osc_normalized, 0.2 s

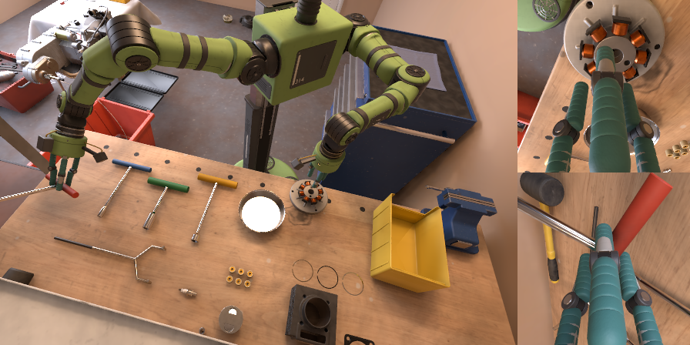R 51 -806 113, 43 -58 -69, -86 -4 -50, 26. L 397 -134 103, 0 0 -100, 98 22 0, 35. Camera 629 -560 760, -43 35 -83, 53 85 8

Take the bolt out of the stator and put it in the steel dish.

[-0.181, 0.063, -0.063, 0.085, 0.171, 0.131, 0.99, 0.000, 0.000, 0.000, 0.000, 0.000, 0.000, 0.32]
